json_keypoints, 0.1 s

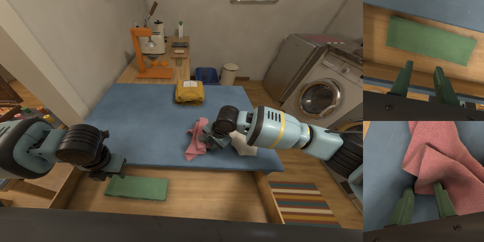R 502 -113 818, 12 11 -99, 70 69 16, 32. L 324 245 875, 1 0 -100, 0 -100 0, 34. Base. Head 3 48. Camera 182 4 1333, 67 3 -74, 5 -100 0
{"right": {"points": [487.7, -126.9, 936.6, 483.4, -131.4, 813.9, 520.3, -95.1, 822.5]}, "left": {"points": [323.6, 245.0, 994.8, 324.3, 217.6, 874.9, 324.2, 272.0, 874.8]}, "base": [0.0, 0.0, 0.000], "head": [0.052, 0.838]}

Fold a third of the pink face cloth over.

{"right": {"points": [489.0, -125.8, 932.8, 487.0, -128.7, 810.8, 518.3, -97.9, 817.7]}, "left": {"points": [324.3, 245.1, 994.9, 324.8, 217.6, 875.0, 324.6, 271.9, 874.8]}}
